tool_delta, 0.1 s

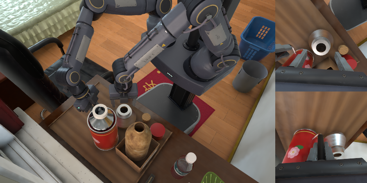R -138 778 421, 41 90 -15, 34 0 94, 17. L -25 744 444, 0 100 0, 100 0 9, 78. Base. Camera 889, 4 82 57, 100 -5 0

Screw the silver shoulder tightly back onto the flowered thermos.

R499500500500500500483 L500501512500500498500 B500500500
